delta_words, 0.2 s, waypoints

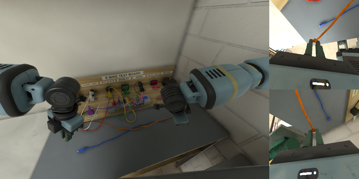R 232 395 251, 49 86 16, 3 -20 98, 12. L -266 366 152, -31 93 -22, 88 19 -44, 12. Base. Head -4 40. Camera 522, 0 64 77, 100 0 0

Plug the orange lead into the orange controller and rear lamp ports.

R left 4 up 14 away 35 tipaway 2 cw 3 tipleft 5 close 12 L right 31 up 10 away 44 tipaway 7 ccw 4 tipright 3 close 12 B500500500 E499499
